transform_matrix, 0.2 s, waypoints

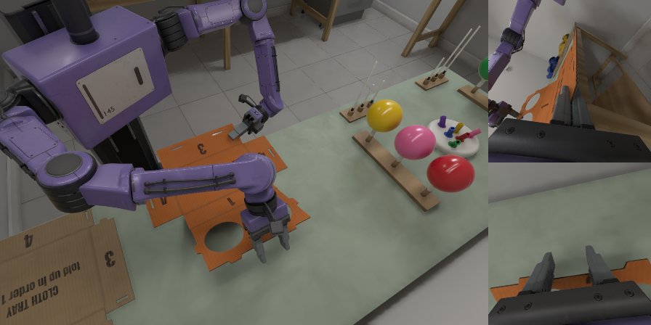R 705 -68 100, 49 -22 -84, -41 -91 0, 54. L 365 200 13, -12 -99 -9, -26 12 -96, 6. Base. Camera 745 -266 714, -33 47 -82, 79 61 3
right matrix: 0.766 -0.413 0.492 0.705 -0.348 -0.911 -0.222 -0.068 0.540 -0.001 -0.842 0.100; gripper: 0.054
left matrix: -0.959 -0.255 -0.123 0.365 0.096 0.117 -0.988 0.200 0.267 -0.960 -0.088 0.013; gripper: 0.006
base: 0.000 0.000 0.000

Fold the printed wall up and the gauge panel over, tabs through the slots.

right matrix: 0.691 -0.412 0.593 0.667 -0.314 -0.911 -0.267 -0.050 0.651 -0.001 -0.759 0.152
left matrix: -0.956 -0.265 -0.124 0.367 0.096 0.119 -0.988 0.199 0.276 -0.957 -0.088 0.014; gripper: 0.004
